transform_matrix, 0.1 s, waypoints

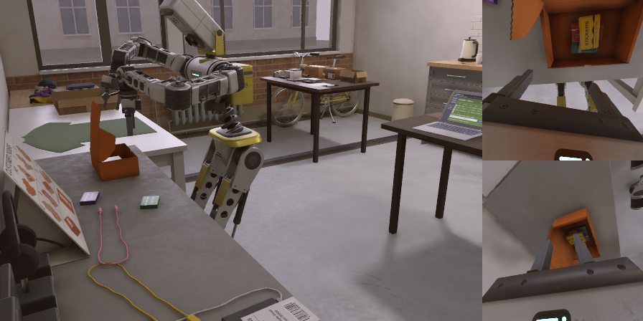R 448 -147 234, 31 15 -94, -93 26 -27, 40. L 425 86 179, 2 -1 -100, -30 -95 0, 108. Base. Camera 771 1696 563, -43 -85 -31, -89 46 -2
right matrix: -0.201 -0.929 0.311 0.448 -0.954 0.258 0.154 -0.147 -0.224 -0.266 -0.938 0.234; gripper: 0.040
left matrix: 0.954 -0.297 0.023 0.425 -0.297 -0.955 -0.008 0.086 0.024 0.001 -1.000 0.179; gripper: 0.108
base: 0.000 0.000 0.000

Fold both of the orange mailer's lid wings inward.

right matrix: -0.473 -0.803 0.362 0.486 -0.821 0.551 0.150 -0.146 -0.320 -0.227 -0.920 0.233
left matrix: 0.867 -0.451 0.215 0.411 -0.440 -0.893 -0.098 0.135 0.236 -0.009 -0.972 0.198
